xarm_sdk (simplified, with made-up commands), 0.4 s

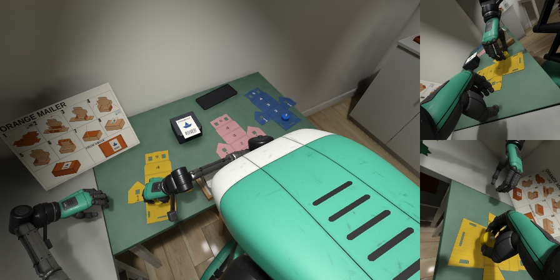R 454 69 63, 10 -6 -99, 78 62 4, 28, tips 15 25 124, 21 68 125, 3 68 125, -13 62 122, -27 64 110. L 577 230 81, -5 -26 -96, 17 95 -27, 30, tips 15 -25 124, 21 -69 125, 4 -69 125, -12 -70 122, -27 -72 109. Base. Camera 91 170 861, 40 -44 -80, -75 -66 -2
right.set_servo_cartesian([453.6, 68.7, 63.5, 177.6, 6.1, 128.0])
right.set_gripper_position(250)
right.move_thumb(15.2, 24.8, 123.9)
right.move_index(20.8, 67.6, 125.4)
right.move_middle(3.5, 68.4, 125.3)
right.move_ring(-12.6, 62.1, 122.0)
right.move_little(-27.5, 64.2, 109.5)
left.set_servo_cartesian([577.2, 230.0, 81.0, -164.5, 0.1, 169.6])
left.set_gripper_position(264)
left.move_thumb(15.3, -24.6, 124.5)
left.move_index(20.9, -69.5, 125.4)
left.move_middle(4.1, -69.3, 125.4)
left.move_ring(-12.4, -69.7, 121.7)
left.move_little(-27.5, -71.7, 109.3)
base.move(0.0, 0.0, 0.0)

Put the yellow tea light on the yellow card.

right.set_servo_cartesian([449.9, 73.3, 41.8, 177.5, 6.0, 128.0])
right.set_gripper_position(117)
right.move_thumb(16.3, 36.4, 121.5)
right.move_index(20.4, 59.7, 123.5)
right.move_middle(3.9, 63.4, 124.1)
right.move_ring(-12.6, 62.4, 122.0)
right.move_little(-27.4, 64.5, 109.5)
left.set_servo_cartesian([577.2, 230.3, 81.0, -164.6, 0.1, 169.8])
left.set_gripper_position(262)
left.move_index(20.9, -69.7, 125.4)
left.move_middle(4.1, -69.2, 125.4)
left.move_little(-27.4, -71.6, 109.3)
base.move(-0.1, 0.1, 0.0)
